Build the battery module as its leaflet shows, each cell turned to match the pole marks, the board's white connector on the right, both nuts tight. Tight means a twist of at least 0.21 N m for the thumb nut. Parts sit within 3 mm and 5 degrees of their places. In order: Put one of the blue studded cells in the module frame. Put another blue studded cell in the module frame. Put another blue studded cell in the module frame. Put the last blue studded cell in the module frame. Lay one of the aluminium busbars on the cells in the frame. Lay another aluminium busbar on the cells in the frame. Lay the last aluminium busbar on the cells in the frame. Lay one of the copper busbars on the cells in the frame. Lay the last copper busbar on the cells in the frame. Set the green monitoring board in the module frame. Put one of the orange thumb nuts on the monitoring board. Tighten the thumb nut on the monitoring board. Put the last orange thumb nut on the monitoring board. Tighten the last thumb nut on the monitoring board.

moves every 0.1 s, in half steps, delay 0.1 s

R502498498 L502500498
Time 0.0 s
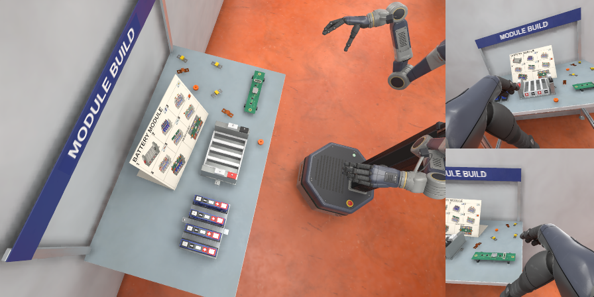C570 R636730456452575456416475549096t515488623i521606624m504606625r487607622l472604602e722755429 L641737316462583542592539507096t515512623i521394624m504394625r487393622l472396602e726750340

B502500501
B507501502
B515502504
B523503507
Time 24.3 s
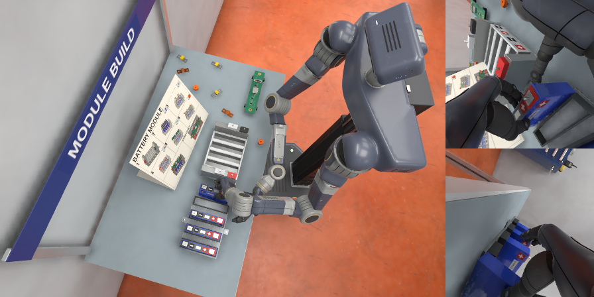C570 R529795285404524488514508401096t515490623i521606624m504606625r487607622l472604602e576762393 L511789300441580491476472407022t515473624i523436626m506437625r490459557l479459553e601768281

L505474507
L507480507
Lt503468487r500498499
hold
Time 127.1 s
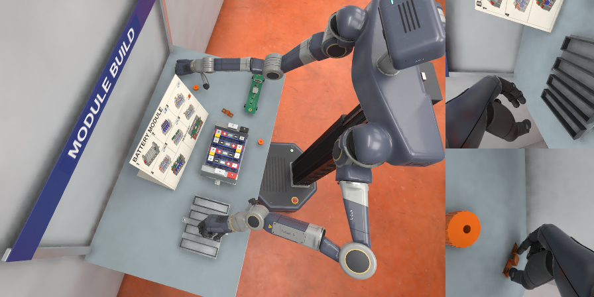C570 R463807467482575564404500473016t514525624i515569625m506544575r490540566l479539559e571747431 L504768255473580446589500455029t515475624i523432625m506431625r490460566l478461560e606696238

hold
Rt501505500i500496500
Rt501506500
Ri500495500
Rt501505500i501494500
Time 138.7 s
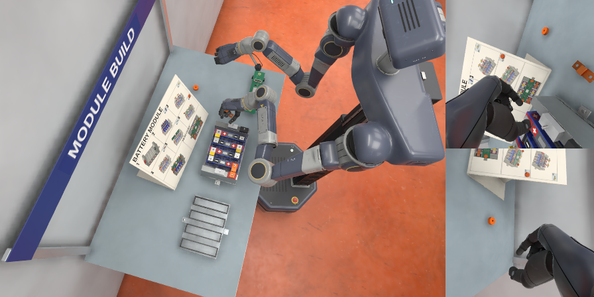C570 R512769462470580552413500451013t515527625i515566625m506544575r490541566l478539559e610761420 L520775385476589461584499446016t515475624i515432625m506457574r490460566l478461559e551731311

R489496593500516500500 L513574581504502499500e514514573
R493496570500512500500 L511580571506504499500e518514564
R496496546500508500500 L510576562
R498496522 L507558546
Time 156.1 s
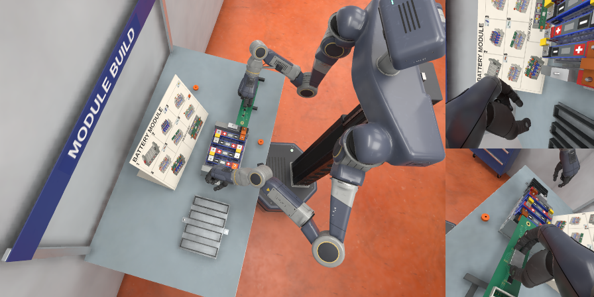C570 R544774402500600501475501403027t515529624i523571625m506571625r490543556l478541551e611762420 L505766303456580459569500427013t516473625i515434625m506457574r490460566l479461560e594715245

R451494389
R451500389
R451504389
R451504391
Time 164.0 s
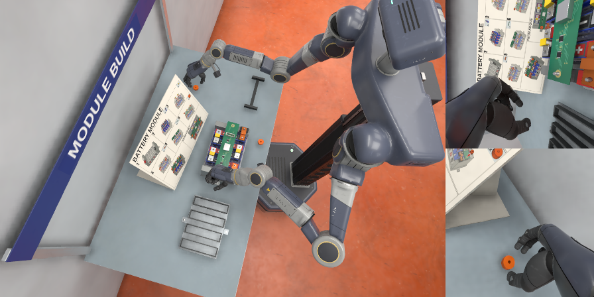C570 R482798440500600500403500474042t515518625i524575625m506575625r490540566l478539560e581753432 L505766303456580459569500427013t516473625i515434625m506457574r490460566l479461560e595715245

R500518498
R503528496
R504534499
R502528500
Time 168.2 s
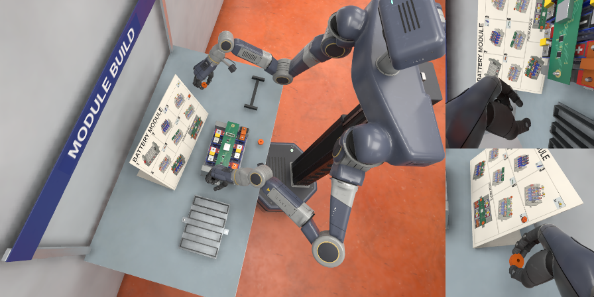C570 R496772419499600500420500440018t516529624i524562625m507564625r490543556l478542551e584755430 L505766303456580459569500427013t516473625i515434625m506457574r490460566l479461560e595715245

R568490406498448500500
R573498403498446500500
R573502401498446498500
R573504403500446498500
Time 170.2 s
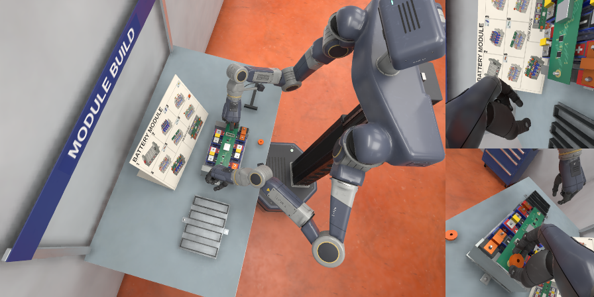C570 R528775375500600500491500400019t516529624i524562625m506564625r490543556l478542551e591758423 L505766303456580459569500427013t516473625i515434625m506457574r490460566l479461560e595715245

R502508502500530500500
R502508500502544500500
R502506500502564500500
R502504502500582502500t500513496
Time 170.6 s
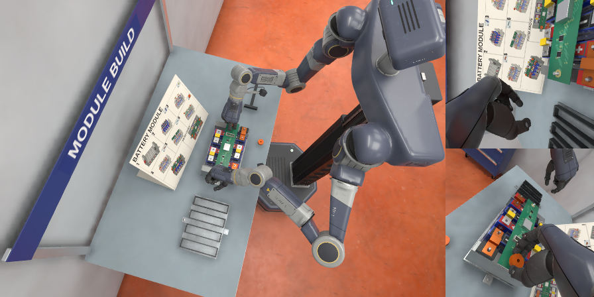C570 R528777375501600500469501405019t516529625i524562625m506564625r490543556l478542551e597760422 L505766303456580459569500427013t516473625i515434625m506457574r490460566l479461560e595715245

R499502504500596502500
R499502504500602500500 L502498502
R499502504500602500500t500514496i499493498m500491497
R499502504500600500500t500517495i499492498m500490497
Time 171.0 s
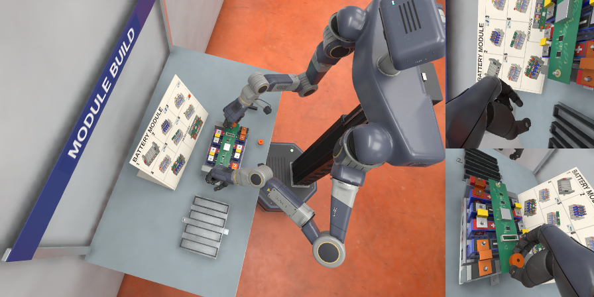C570 R528777375501600500411501455019t516529624i524562625m506565625r490543556l478542551e611762420 L506766303456580459569501427013t516473625i515434625m506457574r490460566l479461560e594715245

R499502506500590500500
R499500506502574500500
R499500506502544500500
R499500506502516500500
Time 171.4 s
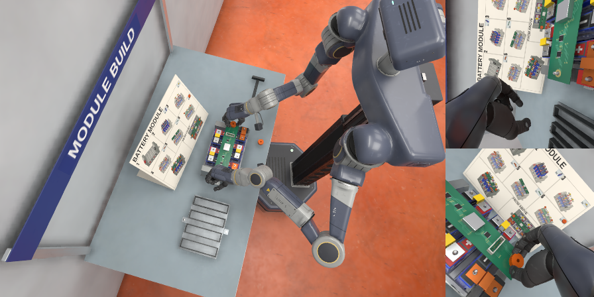C570 R528777375500600500400500510019t516529624i524562625m507564625r490543556l478542551e607761419 L505766303456580459569500427013t516473625i515434625m506457574r490460566l479461560e594715245

R501500506500504500500
hold
Rt501515496i499495498m499493497
Rt500506499i499498499m500497499
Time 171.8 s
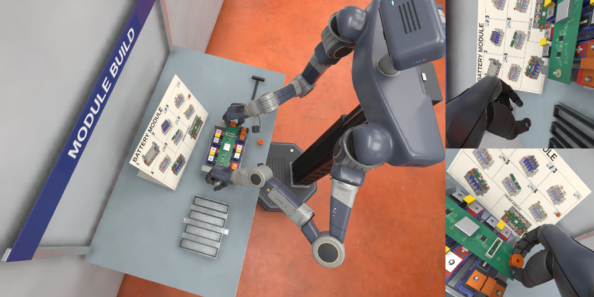C570 R528777375499600499402499517019t516529625i524561625m507564625r490543556l478542551e606761419 L505766303456580459569500427013t516473625i515434625m506457574r490460566l479461560e594715245

Rt500499500i500501500m500501500
Rt500498500i500502500m500502500
R501502504t500497500i500503500m500503500
Rt499497500i500504500m500504500
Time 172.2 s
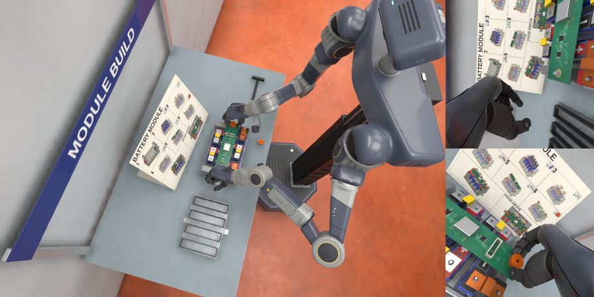C570 R527777375499600500402499517023t516526625i524563625m506565625r490543556l478542551e606761419 L505766303456580459569500427013t516473625i515434625m506457574r490460566l479461560e594715245

R502500502t499493499i500510500m500508500r500498503l500499501
Rt499495499i500508500r500498506l500498505
Rr500498506l500499504
Rr500500503l500499502
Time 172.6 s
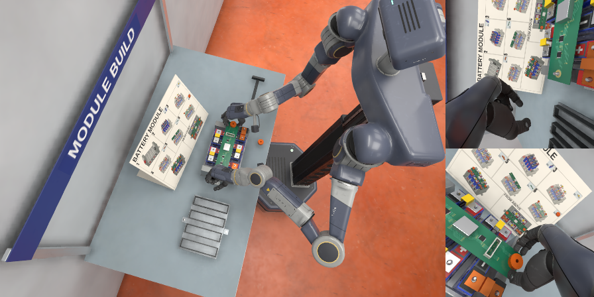C570 R527777375500600500402500517037t515520624i524572625m506572626r490541559l478540553e606761419 L505766303456580459569500427013t516473625i515434625m506457574r490460566l479461560e594715245

Rt500501500r500500502l501498503
Ri499500500r500500502l501499503
Rr500499503l501499502
Rr500500502l500500502
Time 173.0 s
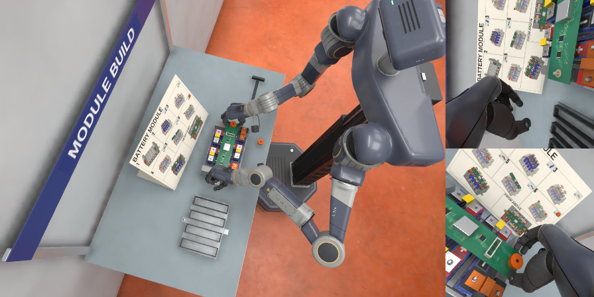C570 R527777375500600500402500517038t515520624i524573625m506574626r490540563l479538557e606761419 L505766303456580459569500427013t516473625i515434625m506457574r490460566l479461560e595715245

Rr500500502
Rl500501501
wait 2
R504500503
hold
R502500502
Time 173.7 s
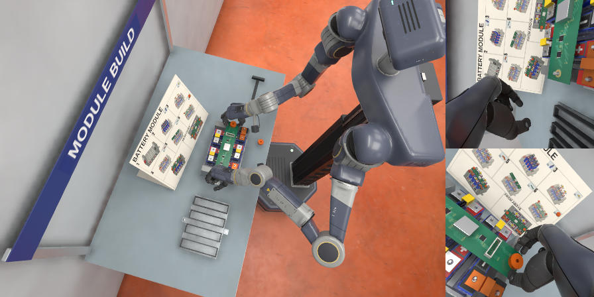C570 R528778375500600500402500517038t515521624i523573625m506574626r490540566l479539559e606761419 L505766303456580459569500427013t516473625i515434625m506457574r490460566l479461560e595715245

R502500502
hold
R494500497
R480500487500498500500
R468500485
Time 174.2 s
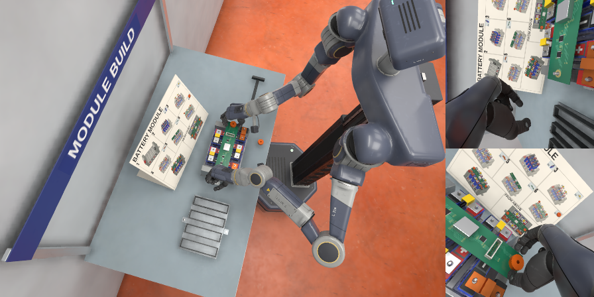C570 R526778375500600500401500517038t515521624i523573625m506574626r490540566l479539559e605761419 L506766303456580459569500427013t516473625i515434625m506457574r490460566l479461560e595715245

R460498495500498500500
R460498512
R467498529t499508500
R484500538500498500500t495510499
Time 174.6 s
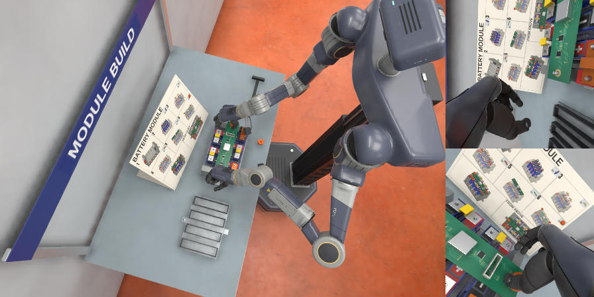C570 R519778373500600500401500515044t521514625i523573625m506574626r490540566l479539559e598760417 L506766303456580459569501427013t516473625i515434625m506457574r490460566l479461560e595715245

R508500540t491508499
R531500533t489503500
R548502516500498500500t491497501
R548502494500496500500t494492501
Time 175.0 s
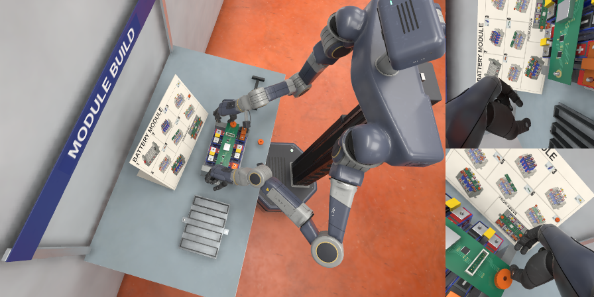C570 R520777380500600500401500515028t514530623i523573625m506574626r490540566l479539559e602761419 L505766303456580459569500427013t516473625i515434625m506457574r490460566l479461560e594715245

R537502474t498490501
R517500468t501492501
R493500468500498500500t503494501
R475500480500498500500t504499500
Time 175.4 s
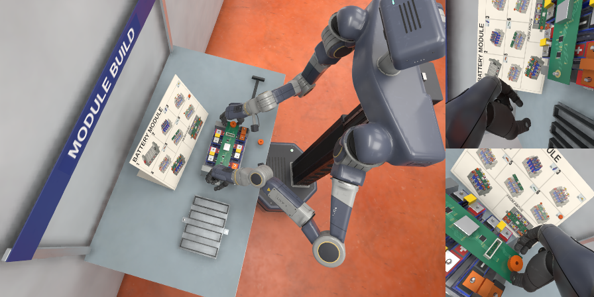C570 R526778374500600500401500513039t510519624i523573625m506574626r490540566l479539559e606761419 L506766303456580459569500427013t516473625i515434625m506457574r490460566l479461560e595715245

R462498496500498500500t505502500e459494501
R462498512500498500500
R467498527500498502500t502510499
R484498538t497512499
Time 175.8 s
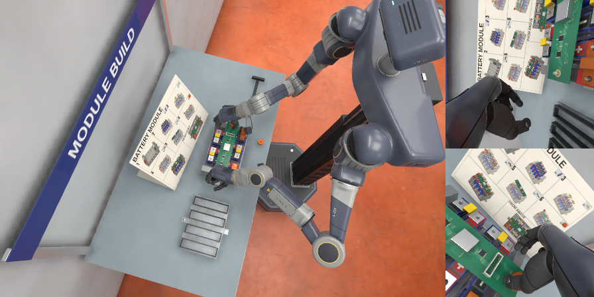C570 R519778373501600500401501511046t521512625i523573625m506574626r490540566l479539559e598760418 L506766303456580459569501427013t516473625i515434625m506457574r490460566l479461560e594715245

R505500541t492512499
R529502535500498500500
R546502518500496500500t490498500
R549502498t492492501
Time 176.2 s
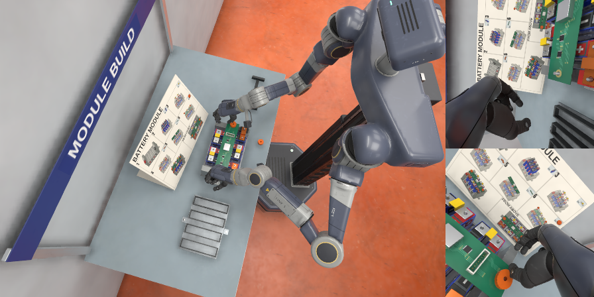C570 R521777380500600499401500510026t515533622i523573625m506574626r490540566l479539559e604761420 L505766303456580459569500427013t516473625i515434625m506457574r490460566l479461560e594715245

R540502476500496498500t495488502
R522502467t500488502
R497500467500498500500t504490501
R476500476500498500500t505495501
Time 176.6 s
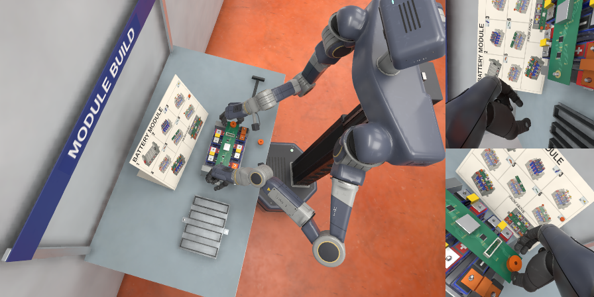C570 R525778374500600500400500508040t510518624i523573625m506574626r490540566l479539559e604761419 L506766303456580459569500427013t516473625i515434625m506457574r490460566l479461560e595715245

R463498492500498500500t505500500
R462498510500498500500t504504500
R467498525500498502500t502510499
R482498536t497513499
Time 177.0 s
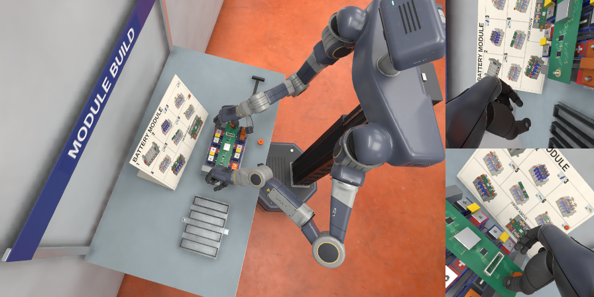C570 R518778373501600500400501506047t523511625i523573625m506574626r490540566l479539559e598760419 L506766303456580459569500427013t516473625i515434625m506457574r490460566l479461560e595715245

R503500541t493513499
R524500538500498500500t488509499
R545500524500496500500
R550502502t489494501
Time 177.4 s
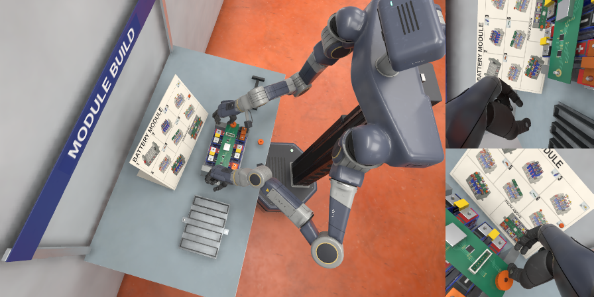C570 R520777379500600499400500506025t516533622i523573625m506574626r490540566l479539559e604761420 L505766303456580459569500427013t516473625i515434625m506457574r490460566l479461560e594715245

R544504481500496498500t493488502
R526504468t497486503
R500502464500496500500t503488502
R478500472t505493502
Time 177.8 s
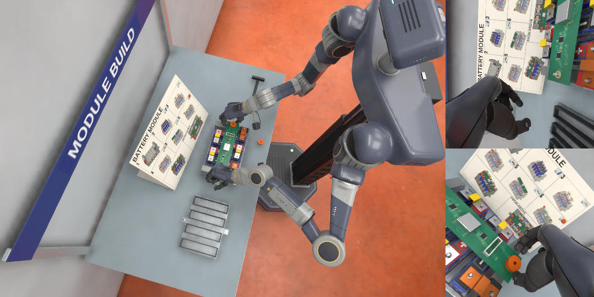C570 R526778375500600500400500504037t507521624i523573625m506574626r490540566l479539559e606761420 L506766303456580459569500427013t516473625i515434625m506457574r490460566l479461560e595715245

R463498490500498500500t506498501
R460498508500498500500t507503500
R466500523t505510500
R480500535t500515499
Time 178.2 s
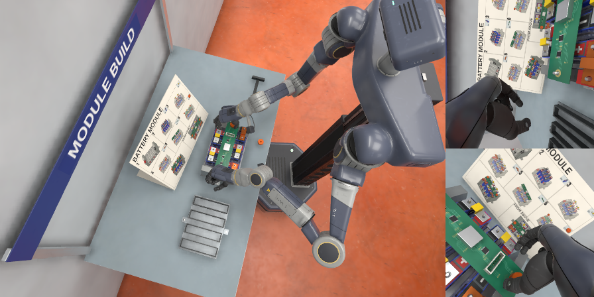C570 R519778372501600500400501502052t519506625i523573625m506574626r490540566l479539559e599760419 L506766303456580459569500427013t516473625i515434625m506457574r490460566l479461560e594715245

R501500543500498502500t494517499
R524500540t492513499
R540500531502498500500t486508499
R549500512502496498500t485497501
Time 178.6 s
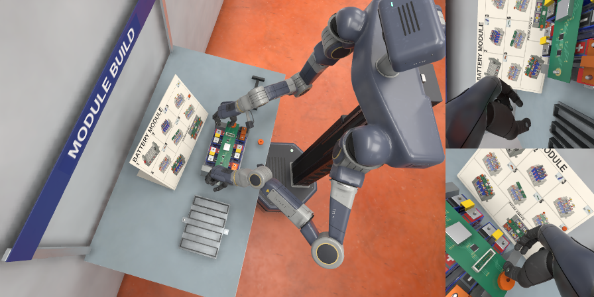C570 R519777377499600499400499502025t527533622i523573625m506574626r490540566l479539559e602761419 L505766303456580459569500427013t516473625i515434625m506457574r490460566l479461560e594715245

R546504489t484487502
R538502478500496498500t485477505
Rt493473505
R514506490t499475504
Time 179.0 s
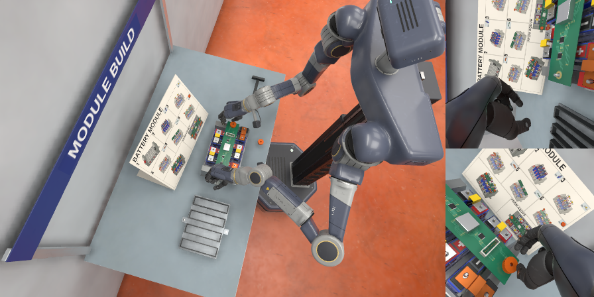C570 R526777376500600500400500500026t504532621i523573625m506574626r490540566l479539559e607761420 L505765304456580459569500427013t516473625i515434625m506457574r490460566l479461560e595715245

Rt505485502
Rt509500501
Rt509506501
Rt506507500
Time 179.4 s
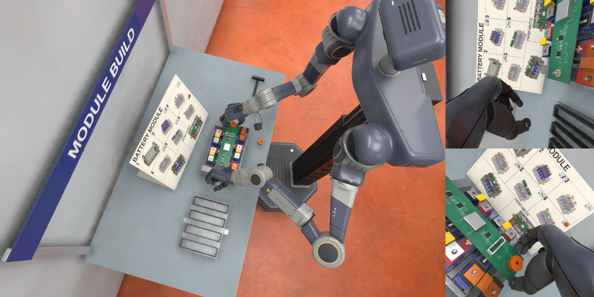C570 R526778375500600500400500500044t511515624i523573625m506574626r490540566l479539559e608761420 L505766303456580459569500427013t516473625i515434625m506457574r490460566l479461560e595715245

R503498505t502504500
R503498505
hold
hold
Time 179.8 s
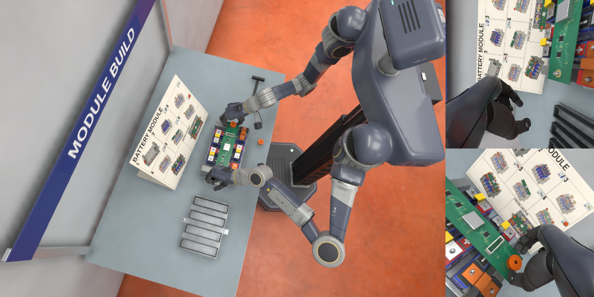C570 R527778376500600500400500500038t515520625i523573625m506574626r490540566l479539559e608761420 L506766303456580459569500427013t516473625i515434625m506457574r490460566l479461560e595715245

R491498482
R489498466
R519498469
R549500484
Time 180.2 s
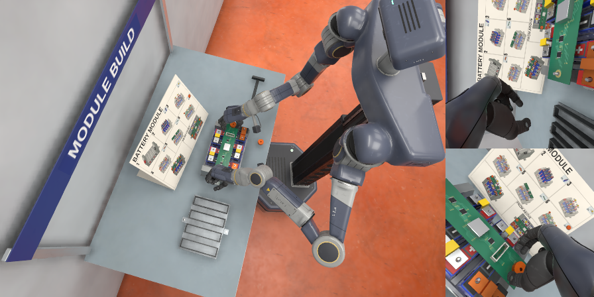C570 R525777371500600500400500500039t515519625i523573625m506574626r490540566l479539559e604761419 L505766303456580459569500427013t516473625i515434625m506457574r490460566l479461560e594715245

R539500519
R512498551
R503500567m499497499
R501502565m499493498
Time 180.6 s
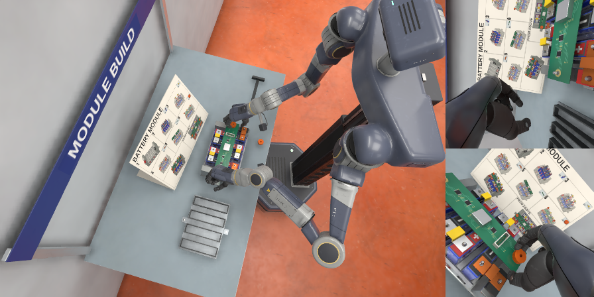C570 R531777377500600500400500499042t515520625i525578626m506575626r490540566l479539559e614762420 L506766303456580459569500427013t516473625i515434625m506457574r490460566l479461560e595715245

R478502537
R454500498m500499500
R468498474m500501501
R496498461
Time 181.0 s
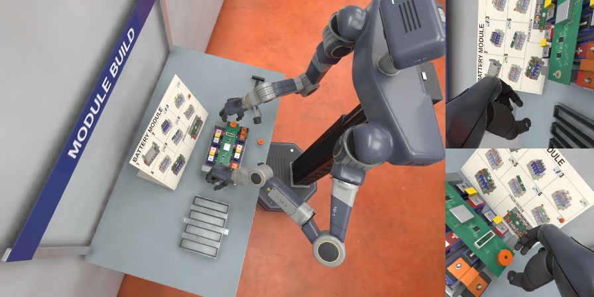C570 R525778380500600500400500500038t515520625i523573625m506572625r490540566l479539559e611762420 L506766303456580459569500427013t516473625i515434625m506457574r490460566l479461560e594715245

R501498456
R501498456
R526498466t504504500
R549500484
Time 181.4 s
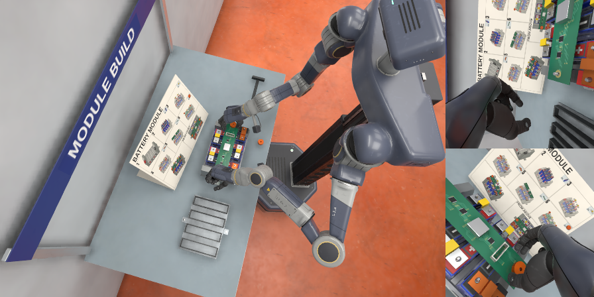C570 R526777371500600500400500500039t514519625i523573625m506573626r490540566l479539559e604761419 L506766303456580459569500427013t516473625i515434625m506457574r490460566l479461560e595715245

R538500518
R510498550
R503500569
R503502565m499494498
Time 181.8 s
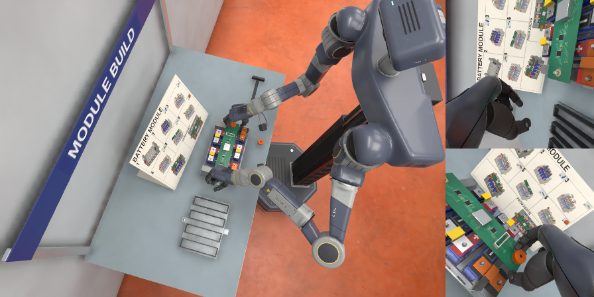C570 R531777375500600500400500499040t515521625i524575625m507577626r490540566l479539559e611762420 L505766303456580459569500427013t516473625i515434625m506457574r490460566l479461560e595715245

R478502537
R453498500m500499500
R468498474m500501501
R497500459
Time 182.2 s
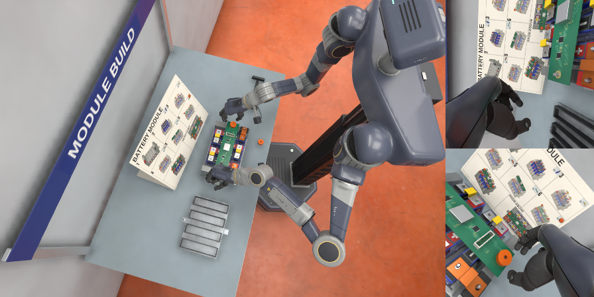C570 R525778379501600500400501500037t515521625i523573625m506573625r490540566l479539559e608761420 L505766303456580459569500427013t516473625i515434625m506457574r490460566l479461560e594715245

R502500454
R501498456t502501500
R526498466t504504499
R549498484
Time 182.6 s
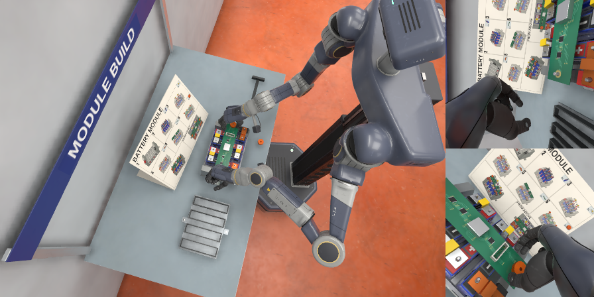C570 R526778371500600500400500500039t514519625i523573625m506573626r490540566l479539559e604761419 L506766303456580459569500427013t516473625i515434625m506457574r490460566l479461560e595715245

R536498518
R510500550t500499500
R503500569
R503500569m499494498
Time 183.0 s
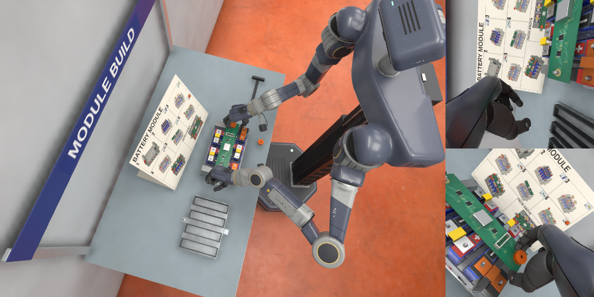C570 R531778375500600500400500499040t515521624i524575625m507577626r490540566l479539559e611762420 L505766303456580459569500427013t516473625i515434625m506457574r490460566l479461560e595715245

R477500539
R453500500
R468500472
R500500462500498500500m500501500
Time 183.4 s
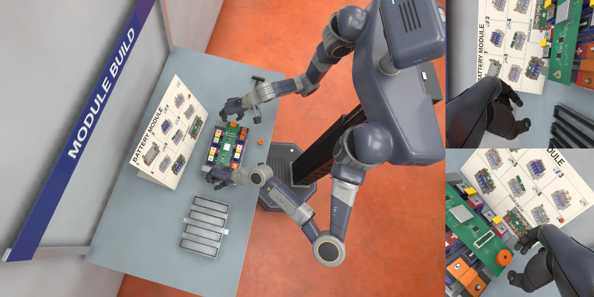C570 R525778380500600500400500500038t515520624i523573625m506573625r490540566l479539559e611762420 L506766303456580459569500427013t516473625i515434625m506457574r490460566l479461560e594715245

R516500474500482502500
R520502491500462502500
R516502503500436500500
R507502505500412500500
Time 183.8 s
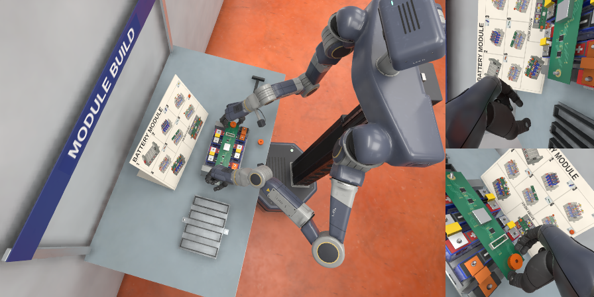C570 R528778375501600500402501479038t515520624i523573625m506574625r490540566l479539559e611762420 L506766303456580459569501427013t516473625i515434625m506457574r490460566l479461560e595715245

R499500504500400500500
R498498502498396500500
R500498500498400500500e432492519
R502498500498410500500
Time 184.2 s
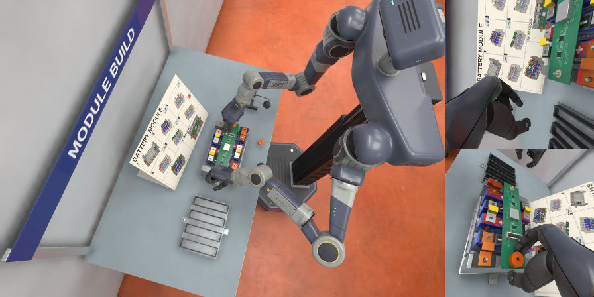C570 R528778375500600500443501418038t515520624i523573625m506574625r490540566l479539559e607761420 L505766303456580459569500427013t516473625i515434625m506457574r490460566l479461560e594715245

R503498505500444500500
R504498503500478500500
hold
R504498503
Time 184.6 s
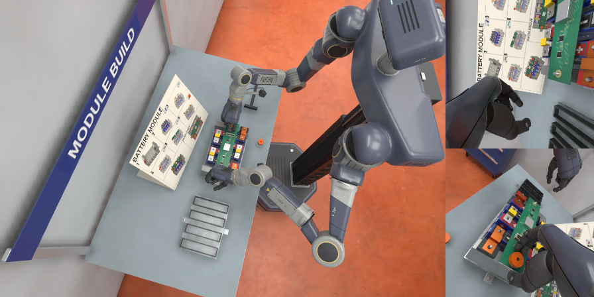C570 R528778375500600501475501403038t515520624i523573625m506574625r490540566l479539559e597759423 L505766303456580459569500427013t516473625i515434625m506457574r490460566l479461560e595715245

Rt500502500i500498500m500498500
Rt500504500i500496500m500496500
Rt500504500i500496500
Rt500504500i500496500m500496500
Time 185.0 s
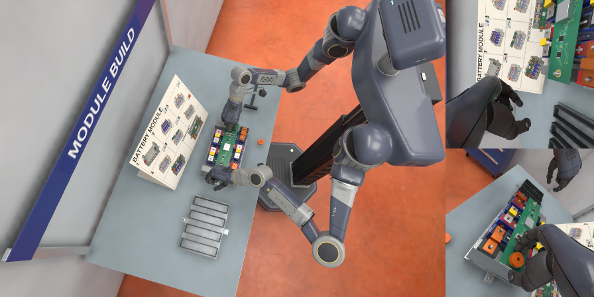C570 R528778376500600501475501403033t515522624i523570625m506571625r490540566l479539559e597759423 L505766303456580459569500427013t516473625i515434625m506457574r490460566l479461560e595715245

Rt500503500i500496500m500496500
Rt500503500i500496500m500496500
Rt500503500i500495500m500496500
Rt500503500i500501500m500501500
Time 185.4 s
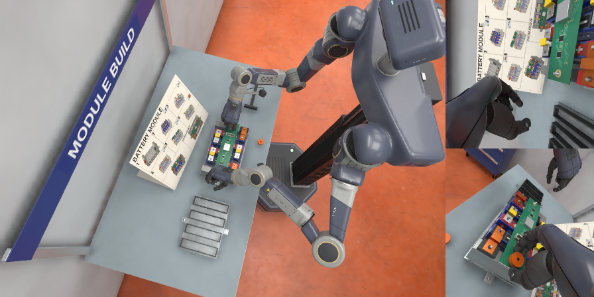C570 R528778375500600501475501403025t515526624i524566626m506567625r490540566l479539559e597759423 L505766303456580459569500427013t516473625i515434625m506457574r490460566l479461560e595715245

Rt500503500
Rt500503500
Rt500504500
hold
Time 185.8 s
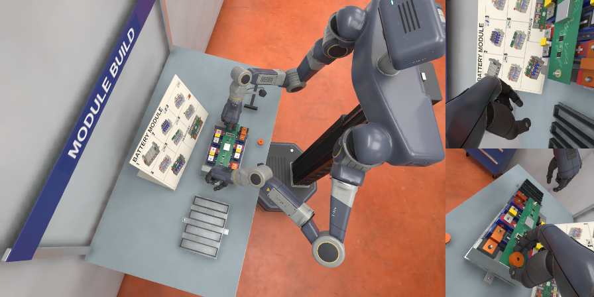C570 R528778376500600501475501403024t515529624i524568625m506568625r490540566l479539559e596759423 L505766303456580459569500427013t516473625i515434625m506457574r490460566l479461560e595715245

Rt500503499i500497499m500498499
Rt501516494i499490497m500491497r500500498l500500498
Rt502521492i499488497m499489496r500500497l501500497
Rt502524491i498488497m499489496r500500497
Rt502526490i498488497m499488496r500500497l501501497
Rt503527489i498487496m500488495r500500497
